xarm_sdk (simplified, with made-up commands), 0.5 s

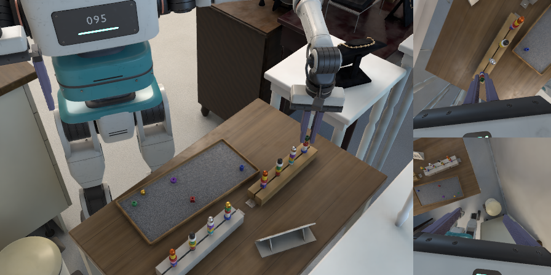R 425 -200 384, 0 0 -100, 0 -100 0, 128. L 428 487 95, 0 0 -100, -40 -92 0, 15. Camera 1153 -35 966, -66 21 -72, 30 95 0
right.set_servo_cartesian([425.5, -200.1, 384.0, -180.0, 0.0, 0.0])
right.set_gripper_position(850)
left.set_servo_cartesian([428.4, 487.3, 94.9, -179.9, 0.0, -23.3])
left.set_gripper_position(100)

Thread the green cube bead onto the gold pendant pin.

right.set_servo_cartesian([425.5, -200.1, 384.0, -180.0, 0.0, -0.1])
left.set_servo_cartesian([428.2, 487.3, 83.4, -179.9, 0.0, -23.3])
left.set_gripper_position(200)
